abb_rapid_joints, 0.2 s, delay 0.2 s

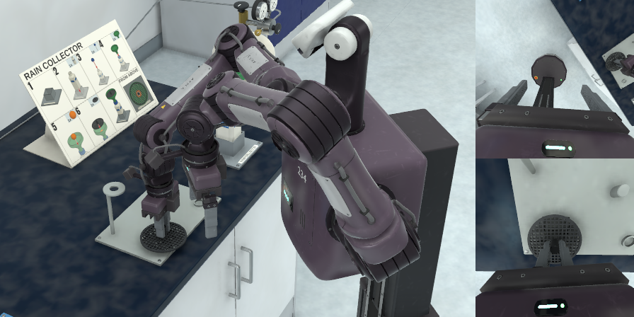R joints 32 91 -63 112 -61 -10 148, 318 -432 45, 0 0 -100, -64 -76 0, 17. L joints 153 6 -107 115 -48 51 -150, 302 -60 379, 0 0 -100, 0 -100 0, 110. Torso joints 804. Base. Camera 572 1089 1319, -23 -79 -57, -96 29 -1
T_ROB_R: MoveAbsJ [32.1,91.0,-62.8,111.8,-60.7,-10.2,148.5], vmax, fine, tool0;
T_ROB_R: g_MoveTo 16.9;
T_ROB_L: MoveAbsJ [153.0,5.6,-107.2,114.9,-47.7,51.5,-150.1], vmax, fine, tool0;
T_ROB_L: g_MoveTo 110.0;
Set_torso [804.2];
Set_base [0.0,0.0,0.0];

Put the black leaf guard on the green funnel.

T_ROB_R: MoveAbsJ [35.1,102.3,-59.8,118.5,-63.8,-2.3,148.8], vmax, fine, tool0;
T_ROB_R: g_MoveTo 10.9;
T_ROB_L: MoveAbsJ [153.0,5.6,-107.1,115.0,-47.7,51.5,-150.0], vmax, fine, tool0;
Set_base [0.0,0.1,0.0];
